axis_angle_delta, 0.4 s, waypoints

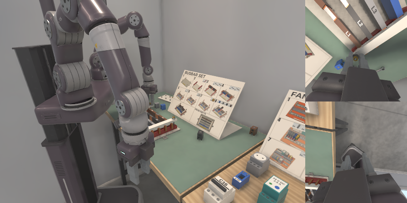R 294 -423 988, 0 0 -100, -64 -77 0, 36. L 331 213 941, 1 0 -100, -93 36 -1, 21. Base. Camera 341 -788 1361, 1 93 -38, 100 -3 -6

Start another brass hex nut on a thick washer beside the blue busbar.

right position: 0.0 0.0 0.0
left position: 1.7 1.8 2.6; rotation: 0.15 0.95 0.26 0.1; gripper: 1.8
base: 0.0 0.0 0.0
